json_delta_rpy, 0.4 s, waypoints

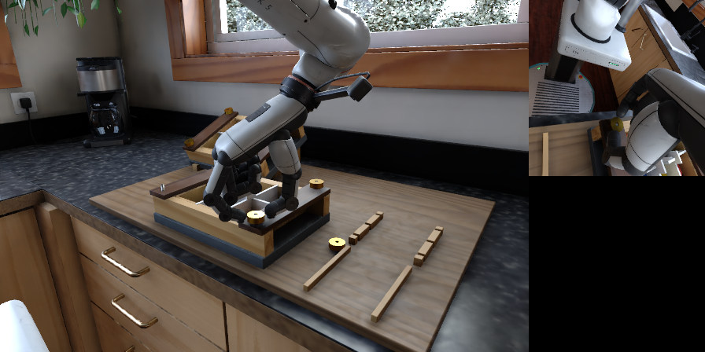R 480 -10 88, 0 0 -100, -86 51 0, 15, tips 24 41 154, 25 91 156, 9 62 91, -13 58 82, -31 59 74. Base. Camera 147 -382 334, 65 68 -33, 71 -70 -3

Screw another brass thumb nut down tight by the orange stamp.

{"arm": {"position": {"x": -2.3, "y": 0.4, "z": -1.3}, "rotation": {"roll": 0.0, "pitch": 0.2, "yaw": 43.1}, "thumb": {"thumb_x": 0.1, "thumb_y": 0.4, "thumb_z": 0.1}, "index": {"index_x": 0.0, "index_y": 0.1, "index_z": 0.0}, "middle": {"middle_x": 0.0, "middle_y": -0.5, "middle_z": 12.8}, "ring": {"ring_x": -1.1, "ring_y": -0.9, "ring_z": 9.8}, "little": {"little_x": 1.6, "little_y": -4.4, "little_z": 8.7}}, "base": {"forward": 0.5, "left": 0.1, "turn_left": 0.0}}
